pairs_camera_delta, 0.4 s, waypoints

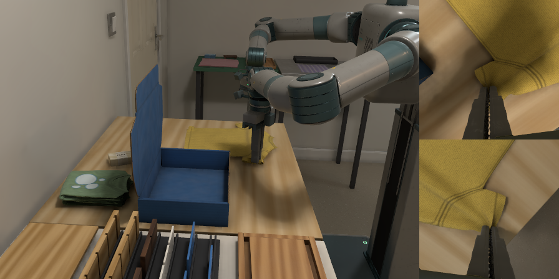R 168 -76 1642, -3 93 37, -47 -34 81, 3. L 149 60 1297, -3 93 38, 55 -30 78, 4. Base. Camera 557, 3 -93 -37

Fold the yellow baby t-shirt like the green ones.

R: position x=+19 y=+2 z=-1 rotation rx=+0.1 ry=+0.1 rz=-0.1 grip=+1 | L: position x=+21 y=+2 z=-2 rotation rx=-0.1 ry=+0.1 rz=-0.1 grip=-1 | base forward=+0 left=+0 turn_left=+0.0
